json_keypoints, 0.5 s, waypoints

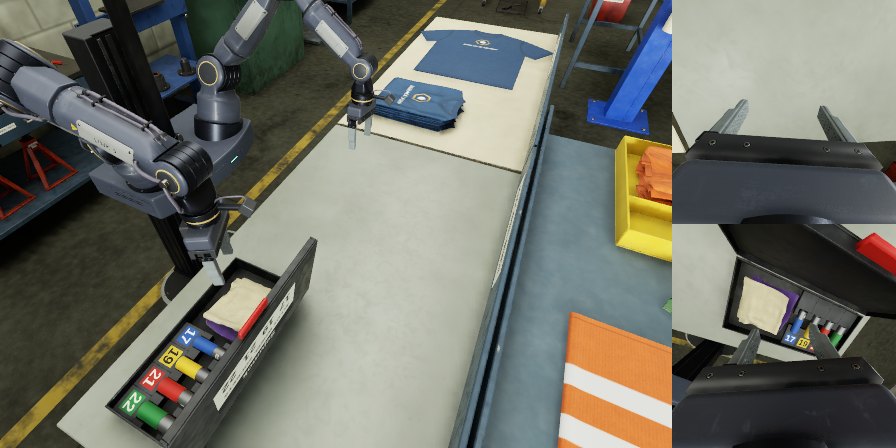R 519 -370 267, 9 -4 -99, 46 -88 8, 70. L 520 291 163, 4 -12 -99, -4 -99 12, 101. Base. Camera 926 -667 855, -32 61 -73, 89 45 -1
{"right": {"points": [507.2, -364.7, 386.3, 497.6, -330.4, 263.2, 539.5, -409.9, 270.7]}, "left": {"points": [515.8, 305.2, 282.0, 517.9, 230.7, 170.1, 522.9, 350.8, 155.8]}, "base": [0.0, 0.0, 0.000]}

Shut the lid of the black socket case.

{"right": {"points": [534.5, -386.7, 422.7, 522.8, -367.6, 298.6, 580.4, -418.6, 309.6]}, "left": {"points": [515.7, 305.4, 282.0, 517.7, 230.9, 170.2, 522.8, 350.9, 155.8]}, "base": [0.1, 0.2, 0.000]}
